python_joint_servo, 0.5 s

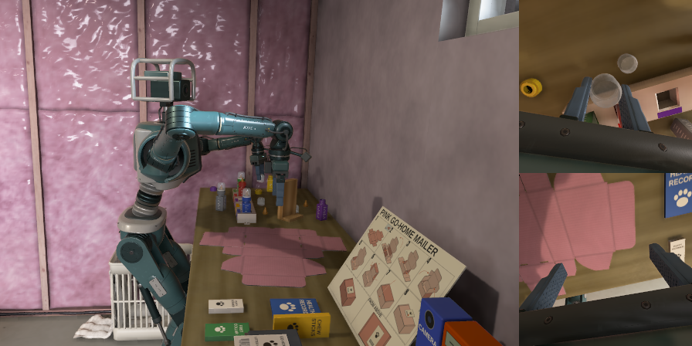R joints -27 122 26 94 118 -84 17, 434 -415 1081, 0 0 -100, 0 -100 0, 110. L joints 39 71 -28 99 -102 95 -10, 443 436 955, 14 -6 -99, -47 -89 -1, 36. Torso joints 391. Base. Camera 283 -1680 1424, 7 98 -21, 100 -6 4
right.servo_j([-0.463, 2.129, 0.453, 1.646, 2.060, -1.466, 0.300])
right.gripper.move(0.110)
left.servo_j([0.673, 1.248, -0.486, 1.732, -1.778, 1.665, -0.170])
left.gripper.move(0.036)
torso.move(0.391)
base.move(0.000, 0.000, 0.000)

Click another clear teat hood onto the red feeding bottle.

right.servo_j([-0.466, 2.131, 0.454, 1.644, 2.062, -1.465, 0.301])
left.servo_j([0.488, 1.612, -0.443, 2.072, -1.519, 1.503, -0.001])
left.gripper.move(0.030)
